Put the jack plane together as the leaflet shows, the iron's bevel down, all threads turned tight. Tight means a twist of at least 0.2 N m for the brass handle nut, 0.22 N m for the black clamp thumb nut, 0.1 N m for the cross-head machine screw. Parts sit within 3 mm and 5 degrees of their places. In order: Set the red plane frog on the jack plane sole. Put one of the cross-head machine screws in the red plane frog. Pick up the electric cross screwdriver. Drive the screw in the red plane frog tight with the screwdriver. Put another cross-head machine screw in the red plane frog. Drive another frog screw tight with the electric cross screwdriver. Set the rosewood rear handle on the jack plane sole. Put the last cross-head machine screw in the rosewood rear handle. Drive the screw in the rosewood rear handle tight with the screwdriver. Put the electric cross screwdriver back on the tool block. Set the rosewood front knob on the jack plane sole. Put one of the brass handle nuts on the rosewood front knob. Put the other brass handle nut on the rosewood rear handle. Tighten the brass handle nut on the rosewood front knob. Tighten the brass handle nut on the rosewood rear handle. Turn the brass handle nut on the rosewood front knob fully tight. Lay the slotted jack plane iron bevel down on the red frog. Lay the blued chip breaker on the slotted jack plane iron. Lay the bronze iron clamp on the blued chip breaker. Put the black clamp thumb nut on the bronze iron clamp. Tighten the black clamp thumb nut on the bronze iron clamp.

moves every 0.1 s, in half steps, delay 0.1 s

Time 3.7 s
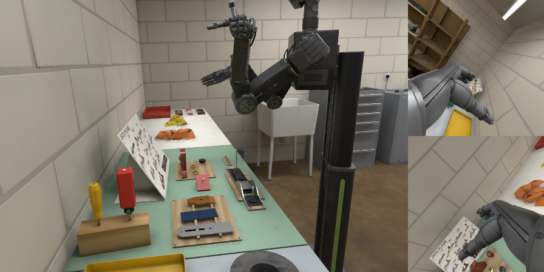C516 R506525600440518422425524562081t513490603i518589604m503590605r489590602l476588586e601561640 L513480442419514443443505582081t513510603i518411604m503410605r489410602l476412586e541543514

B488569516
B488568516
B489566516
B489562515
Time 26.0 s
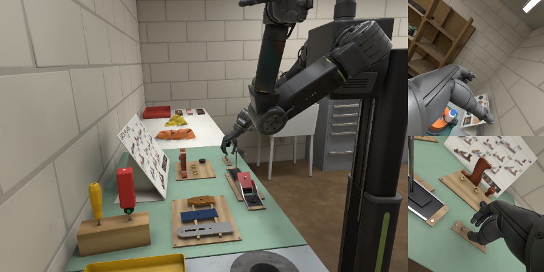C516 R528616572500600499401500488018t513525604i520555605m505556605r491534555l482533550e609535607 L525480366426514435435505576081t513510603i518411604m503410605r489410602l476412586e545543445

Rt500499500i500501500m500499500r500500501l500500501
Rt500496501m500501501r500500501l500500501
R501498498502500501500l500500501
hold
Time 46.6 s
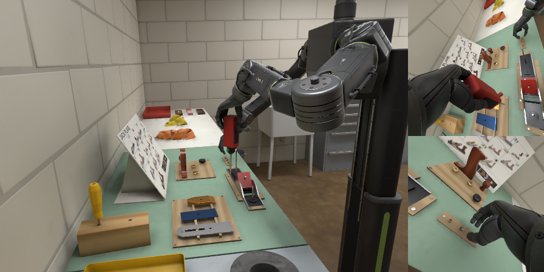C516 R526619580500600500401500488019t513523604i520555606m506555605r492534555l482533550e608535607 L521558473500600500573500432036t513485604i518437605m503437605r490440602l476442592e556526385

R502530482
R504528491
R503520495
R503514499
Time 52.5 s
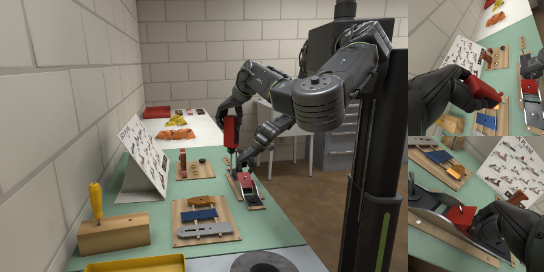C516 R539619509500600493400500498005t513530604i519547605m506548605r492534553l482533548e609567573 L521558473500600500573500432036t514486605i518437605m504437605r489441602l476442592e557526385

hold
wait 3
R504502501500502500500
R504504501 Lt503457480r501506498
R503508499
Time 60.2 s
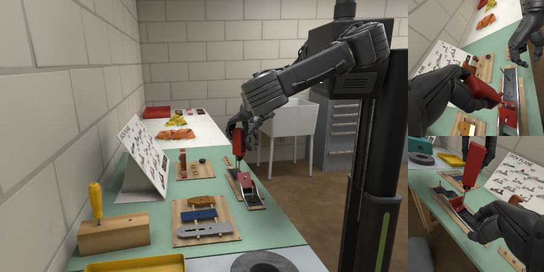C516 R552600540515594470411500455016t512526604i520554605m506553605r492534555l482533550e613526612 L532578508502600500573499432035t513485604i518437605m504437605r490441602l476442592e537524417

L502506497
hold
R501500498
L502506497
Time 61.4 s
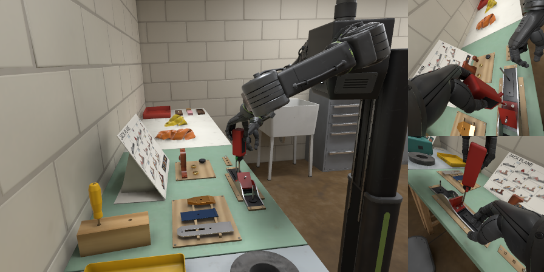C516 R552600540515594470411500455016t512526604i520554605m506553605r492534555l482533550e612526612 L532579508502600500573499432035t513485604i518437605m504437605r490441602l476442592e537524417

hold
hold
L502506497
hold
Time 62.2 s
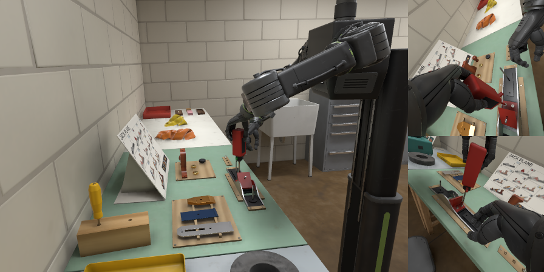C516 R552600540515594470411500455016t512526604i520554605m506553605r492534555l482533550e612526612 L532579508502600500573499432035t513485604i518437605m504437605r490441602l476442592e537525417

L502506497
hold
hold
hold
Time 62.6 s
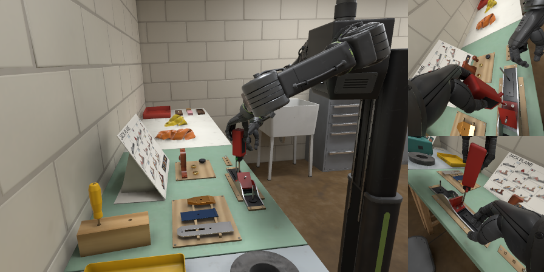C516 R552600540515594470411500455016t512526604i520554605m506553605r492534555l482533550e612526612 L532579508502600500573499432035t513485604i518437605m504437605r490441602l476442592e537525417

L502506497
hold
hold
hold
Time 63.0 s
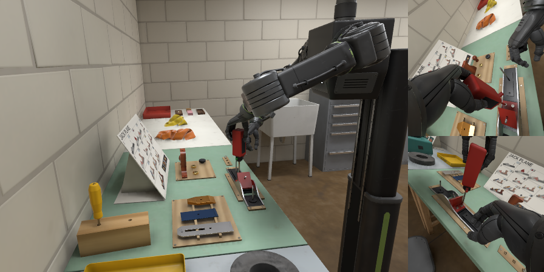C516 R552600540515594470411500455016t512526604i520554605m506553605r492534555l482533550e612526612 L532579508502600500573499432035t513485604i518437605m504437605r490441602l476442592e537525417

L502506497
Lm499515494r502507498
hold
hold
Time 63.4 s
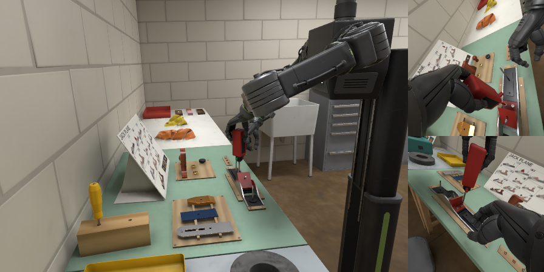C516 R552600540515594470411500455016t512526604i520554605m506553605r492534555l482533550e612526612 L532579508502600500573499432035t513486604i518437605m503438605r490441602l476442592e537525417

L502506497
hold
hold
hold
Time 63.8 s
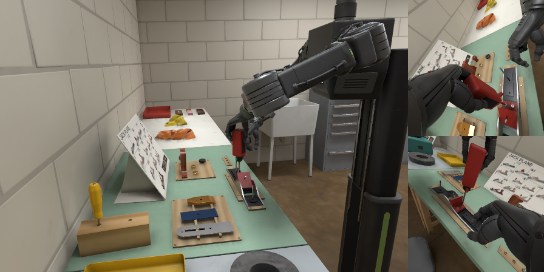C516 R552600540515594470411500455016t512526604i520554605m506553605r492534555l482533550e612526612 L532579508502600500573499432035t513486604i518437605m503438605r490441602l476442592e537525417

hold
L502506497
hold
hold
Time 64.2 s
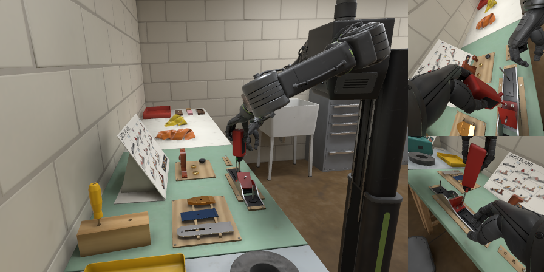C516 R552600540515594470411500455016t512526604i520554605m506553605r492534555l482533550e612526612 L532579508502600500573499432035t513486604i518437605m503438605r490441602l476442592e537525417

hold
hold
hold
hold
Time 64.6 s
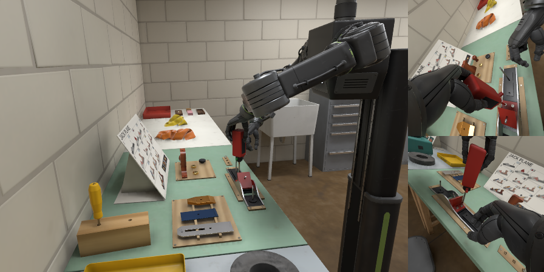C516 R552600540515594470411500455016t512526604i520554605m506553605r492534555l482533550e612526612 L532579508502600500573499432035t513486604i518437605m503438605r490441602l476442592e537525417

Lr501506499
hold
L504504498
hold
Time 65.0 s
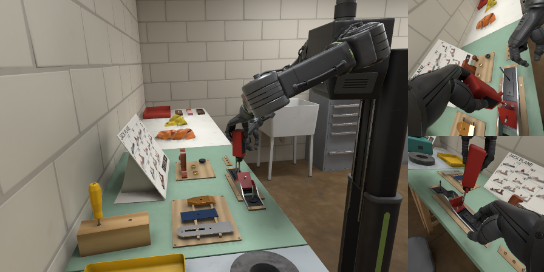C516 R552600540515594470411500455016t512526604i520554605m506553605r492534555l482533550e612526612 L532580508502600500573499432035t515486605i517437605m502438605r490441602l476442592e537525417

hold
Lt500457480m501514495r501506498
hold
hold
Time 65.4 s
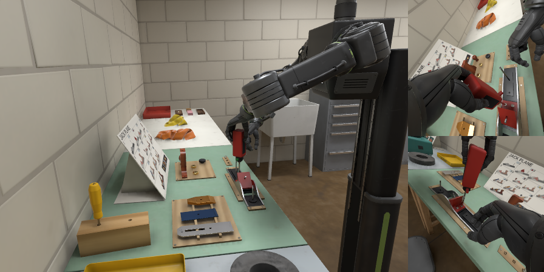C516 R552600540515594470411500455016t512526604i520554605m506553605r492534555l482533550e612526612 L532580508502600500573499432035t517485604i517437605m502439604r490443602l476442592e537525417

Lt496457481i500526492r501504499
hold
Lt491458481
hold
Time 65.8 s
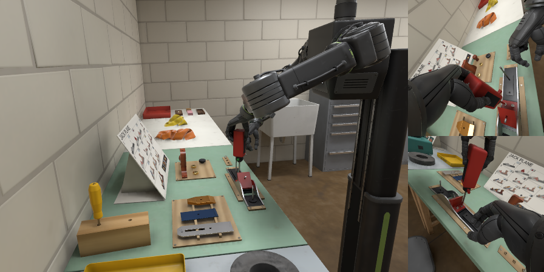C516 R552600540515594470411500455016t512526604i520554605m506553605r492534555l482533550e612526612 L532580507502600500574499433033t523484604i515436605m502440604r490445601l476442592e537525417

Lt487458480i502528491m502512496r501502500
hold
hold
hold
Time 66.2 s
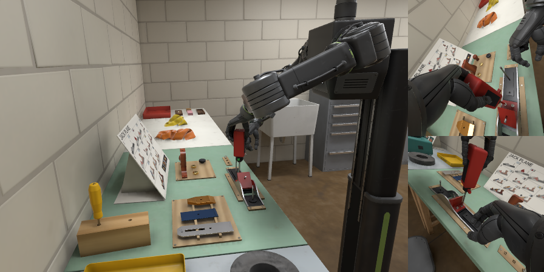C516 R552600540515594470411500455016t512526604i520554605m506553605r492534555l482533550e612526612 L532580507502600500574499433033t524484604i514436605m502441604r491445601l476442592e537525417

hold
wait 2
L504502498500502500500
L504502498500498500500e498496503
L504500498500488500500
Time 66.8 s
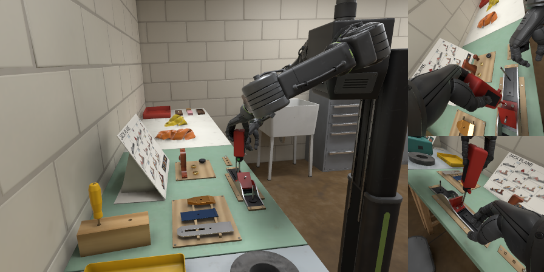C516 R552600540515594470411500455016t512526604i520554605m506553605r492534555l482533550e612526612 L532580508502600500575499434033t524484604i514436605m502440604r491445602l476442592e537526417

L504500498500482500500
L504498498501474498500e496500517
L501498498501472498500e490488525
L501496498500470500500e485478529
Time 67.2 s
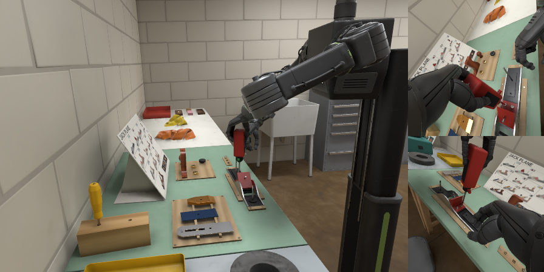C516 R552600540515594469411500455016t512526604i520554605m506553605r492534555l482533550e613526612 L532580508502600501583499445034t519484604i515436605m503439605r491442602l476442592e537526420

L502496497500472500500e482468529
L502494497500474500500t491457480i501527491e484468530
L502492497500476500500e485468529
L503490499500478500500e482456534
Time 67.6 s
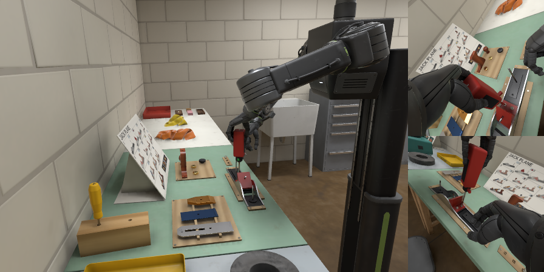C516 R552600540515594469411500455016t512526604i520554605m506553605r492534555l482533550e613526612 L532579508502600501591499459035t513485604i516437605m503438605r490439603l476442592e534521424

L502490497500480500500t495457481i501526492r501508498e478438539
L502484497500482500500e478428539
L502476497500488500500e483430532
L506470499500498500500t497457481i499523493r500509497e488438521
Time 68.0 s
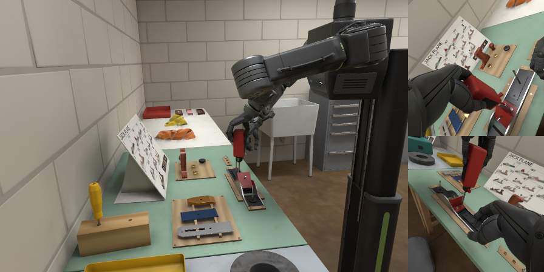C516 R552600540515594469411500455016t512526604i520554605m506553605r492534555l482533550e613526612 L532579508502600501595498470036t509486604i519438605m504437605r491439603l476442592e531513430

L508464498500510500500t508456480i498524492m500514495r499508498e492442509
L516466499500526500500e493438500
L521474498500538500500e496444492
L526492498500546500500
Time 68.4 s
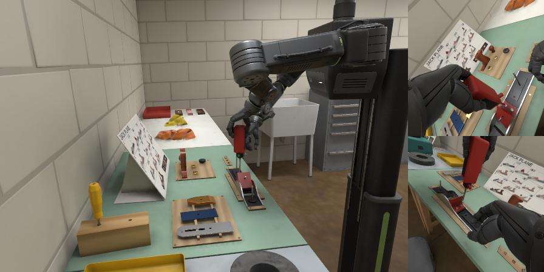C516 R553600540515594469411500455016t512526604i520554605m506553605r492534555l482533550e613526612 L534575508502600501592499461036t512486604i516438605m503438605r489440602l476442592e530504431

L524496500500548500500
L522496500500546500500t503456481i501525492e502494472
L520496499500540500500
L517494500500530500500t501456481
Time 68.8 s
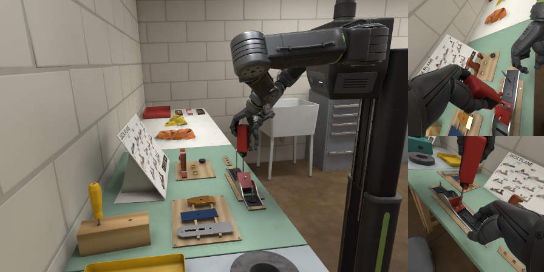C516 R552600540515594469411500455016t512526604i520554605m506553605r492534555l482533550e613526612 L537575508502600501579499439035t513486604i518437605m503438605r489441602l476442592e530501428

L516494499500522500500
hold
hold
hold
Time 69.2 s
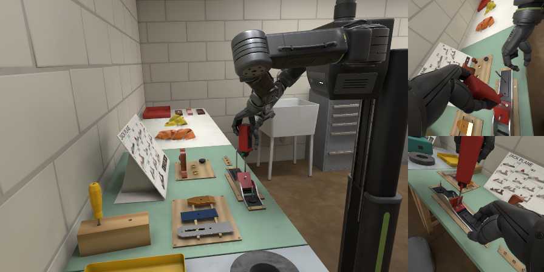C516 R552600540515594470411500455016t512526604i520554605m506553605r492534555l482533550e613526612 L539574508502600500573499432036t510486604i518438605m504437605r489440602l476442592e530501426

Lt503457481
hold
hold
hold
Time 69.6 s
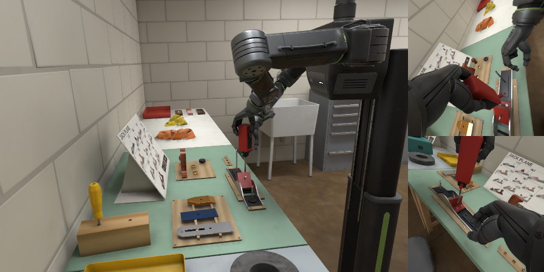C516 R552600540515594470411500455016t512526604i520554605m506553605r492534555l482533550e613526612 L538574508502600500573499432035t509486604i518438605m504437605r489439602l476442592e530501426

L502500497
L502504497
L504510498
L504514498503500499500
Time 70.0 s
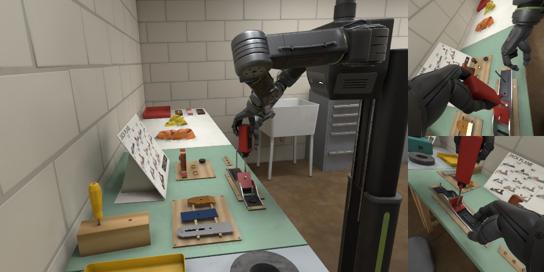C516 R552600540515594470411500455016t512526604i520554605m506553605r492534555l482533550e613526612 L539575508502600500573499432035t508485604i518438605m504437605r489439602l476442592e530501426

L504514498
L504514498
L504512498
L504510498
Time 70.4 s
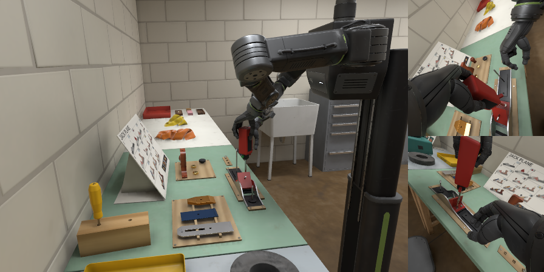C516 R552600540515594470411500455016t512526604i520554605m506553605r492534555l482533550e613526612 L539578508502600501573499432035t508485604i518438605m504437605r489439602l476442592e530504426

L504508498
L502508497
hold
L502506497
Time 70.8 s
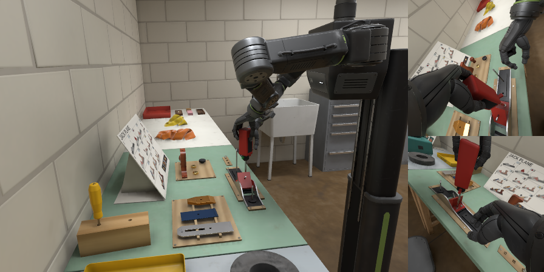C516 R552600540515594470411500455016t512526604i520554605m506553605r492534555l482533550e613526612 L539579509502600502573500432035t508485604i518438605m504437605r489439602l476442592e530505426

hold
L501506498
hold
hold
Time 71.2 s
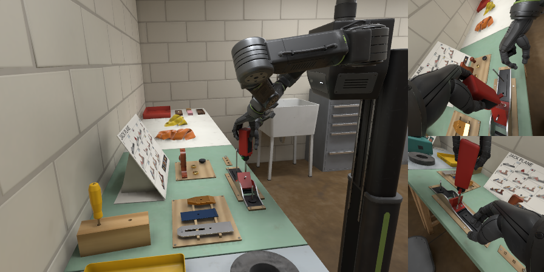C516 R552600540515594470411500455016t512526604i520554605m506553605r492534555l482533550e612526612 L539579509502600502573500432035t508485604i518438605m504437605r489439602l476442592e530505426

L502506497
hold
hold
L502506497
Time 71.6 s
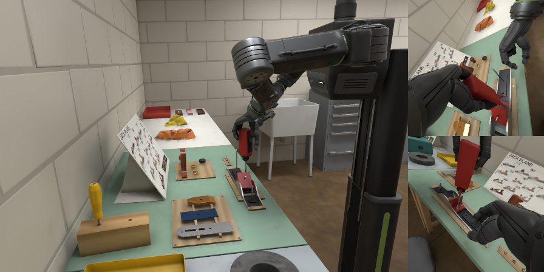C516 R552600540515594470411500455016t512526604i520554605m506553605r492534555l482533550e612526612 L539579509502600502573500432035t508485604i518438605m504437605r489439602l476442592e530505426

hold
L502506497
hold
L502506497t505457481r502508498
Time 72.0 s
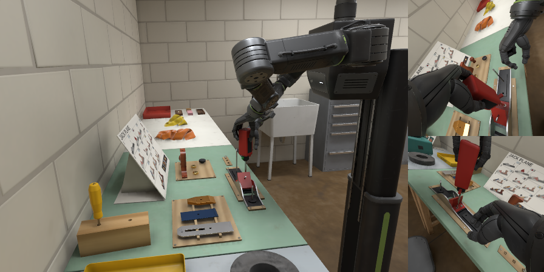C516 R552600540515594470411500455016t512526604i520554605m506553605r492534555l482533550e612526612 L539579509502600502573500432035t508485604i518438605m504437605r489439602l476442592e530505426

hold
L502506497
hold
Lm500515496r501507498
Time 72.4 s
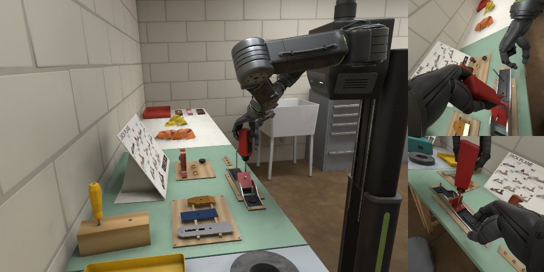C516 R552600540515594470411500455016t512526604i520554605m506553605r492534555l482533550e612526612 L539579509502600502573500432035t507486604i519439605m504437605r490438602l476442592e530505426

hold
L502506497
hold
hold
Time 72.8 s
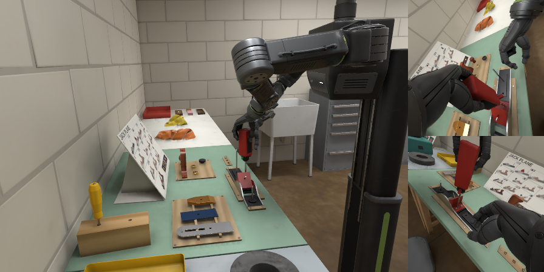C516 R552600540515594470411500455016t512526604i520554605m506553605r492534555l482533550e612526612 L539579509502600502573500432035t506485604i519439605m504436605r490438602l476442592e530505426

Lt508457482r501507499
hold
hold
L502506497
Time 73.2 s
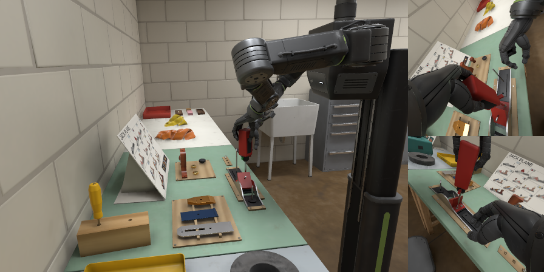C516 R552600540515594470411500455016t512526604i520554605m506553605r492534555l482533550e612526612 L539579509502600502573500432035t506485604i519439605m504436605r490437602l476442592e530505426

Lt509457481
hold
hold
hold
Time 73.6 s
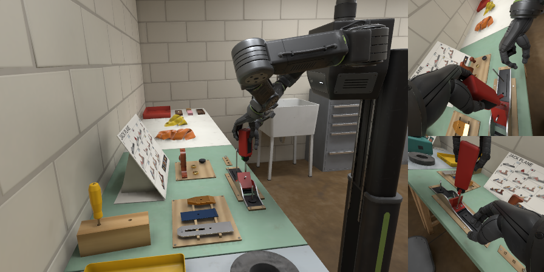C516 R552600540515594470411500455016t512526604i520554605m506553605r492534555l482533550e612526612 L539579509502600502573500432035t507485604i519438605m504436605r490438602l476442592e530506426

hold
L502506497
hold
Lt509457481
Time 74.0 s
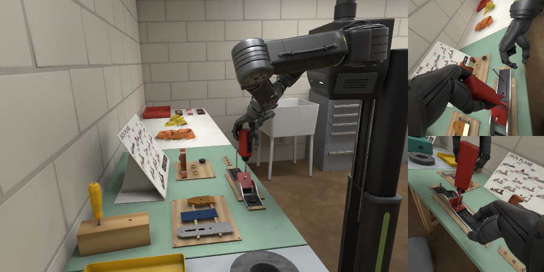C516 R552600540515594470411500455016t512526604i520554605m506553605r492534555l482533550e612526612 L539580509502600502573500432035t507485604i519438605m504436605r490438602l476442592e530506426

hold
hold
hold
L502506497
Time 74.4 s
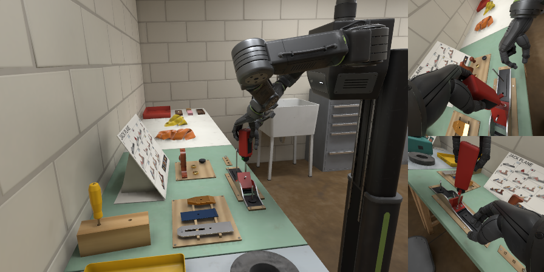C516 R552600540515594470411500455016t512526604i520554605m506553605r492534555l482533550e612526612 L539580509502600502573500432035t508486604i519438605m504437605r490438602l476442592e530506426

hold
hold
hold
hold
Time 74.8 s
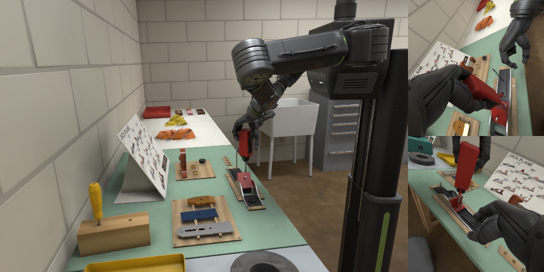C516 R552600540515594470411500455016t512526604i520554605m506553605r492534555l482533550e612526612 L539580509502600502573500432036t512486604i518438605m504437605r490440602l476442592e530506426

hold
hold
Lt500456481i499526491
Lt496456480i499527491m501512496
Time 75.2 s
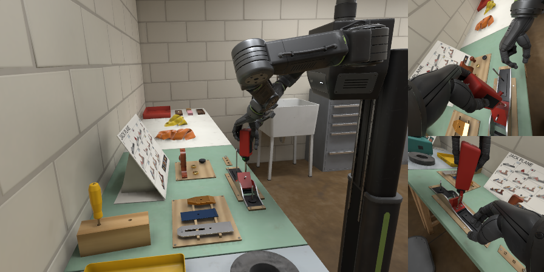C516 R552600540515594470411500455016t512526604i520554605m506553605r492534555l482533550e612526612 L539580508502600502574500432035t520485604i517437605m503439605r490444601l476442592e530506426

hold
Lt489457480
Lm501509497r499504499
Lt485458480
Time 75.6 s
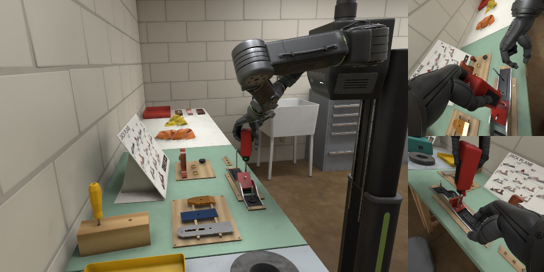C516 R552600540515594470411500455016t512526604i520554605m506553605r492534555l482533550e612526612 L539580508502600502574500433033t525484604i513436605m503441604r491445601l476442592e530506426

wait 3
Li504529490m502510497r500503500
hold
hold
R489492505500504500500 L504504498500500500500r501500500
R475484512500508500500 L504504498500494500500
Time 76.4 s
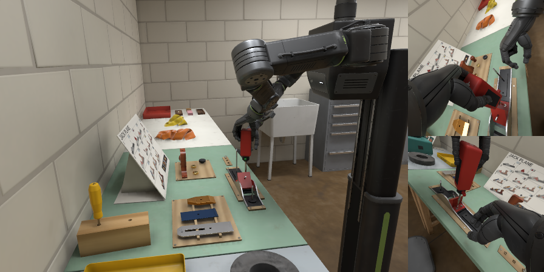C516 R552600540515594469411500455016t512526604i520554605m506553605r492534555l482533550e612526612 L539580509502600502575500434033t525484604i514436605m503441605r490446602l476442592e530506427

R445468527500518500500 L504502498500482500500e501512513
R420456539500524500500t501496500i500502500m500503500 L504502498498472499500r500503499
R396448545500530500500t501491500i500508500m500509500 L502500497498464499500r500505498e500516524
R384450544500530500500t500488500i500511500m500512500 L502500497500460500500e499508533
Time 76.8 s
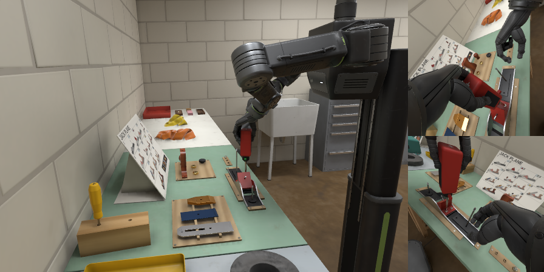C516 R541594545512594468406500466022t513522604i520556605m506557605r492534555l482533550e610524613 L539580509502600502583499445034t520485604i515436605m503439605r490443602l476442592e530508429

R375458533503528499500 L502498497500462500500t489458480i502528491e497494537
R370470522504524501500 L502498497500464500500e497490537
R365486506506520502500t500498500 L502496497500470500500t492457480i501526491m501511496e498488535
R359498493508516503500 L502494497500474500500e498480535
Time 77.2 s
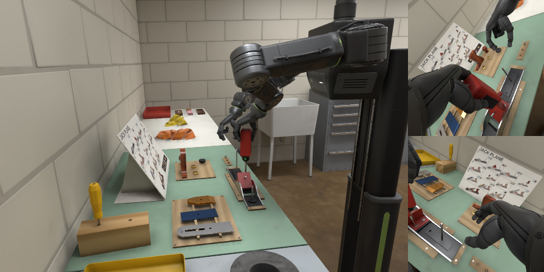C516 R520589550508594468402501479039t512513604i520565605m506566605r492534555l482533550e601530609 L539580509502600502593499464036t513486604i518437605m504438605r490441602l476442592e530508435

R356508483508512503500 L502494497500476500500i499524492e497466539
R355512478509510504500 L502492497500480500500e498452545
R356514476511508502500 L502486497500482500500e499448540
R359516476511508502500 L502476497500488500500t498457481e499446533
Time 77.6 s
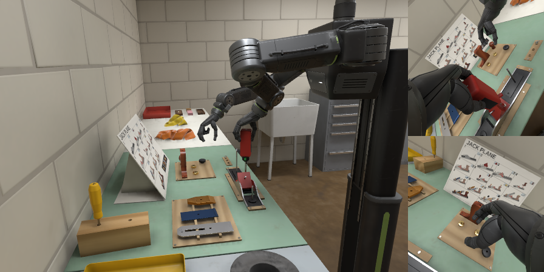C516 R497591548506595471401501485040t512513604i520565605m506566605r492534555l482533550e584538598 L539579509501600502597499477036t508485604i519438605m505437605r490439603l476442592e530502441

R369514475511508502500 L502458497500492500500e501436520
R382512477509506504500 L502438497500498500500t510457481i498524492m499515495r500508498e504418515
R413508481 L503416492500502500500e508392506
R441506486507504505500 L501416481498508499500e512390486
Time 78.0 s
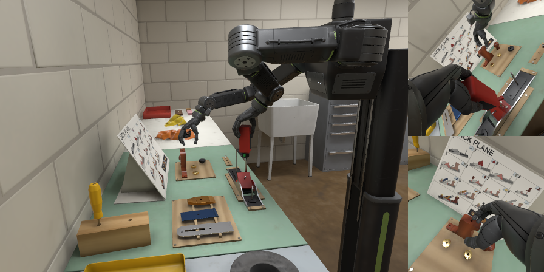C516 R477593545505596474401502488040t512513604i520565605m506566605r492534555l482533550e569539584 L538572508501600503598500480035t506486604i517439605m505437605r489438603l476442592e530491444

R468504493 L484430460498518499500e514404449
L467444436500530500500e513430397
L455462411500540500500t505456480m500513496r501505499e516456353
L449472394500546500500e528468332
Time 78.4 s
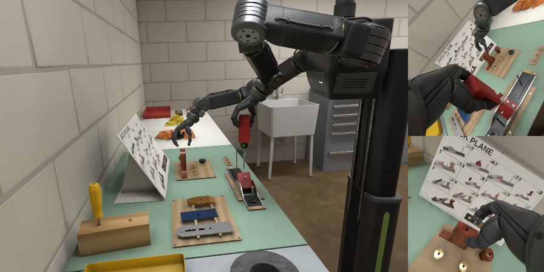C516 R473594545503597476401501489040t512513604i520565605m506566605r492534555l482533550e565539580 L534563501502600502594499467036t511486604i516438605m504438605r489440602l476442592e532478432

L447478386500548500500t503456480i501524492e542484323
L449480387500548500500e556506320
L452482397500546500500e564522333
R503498499 L458484410500540500500e565528360
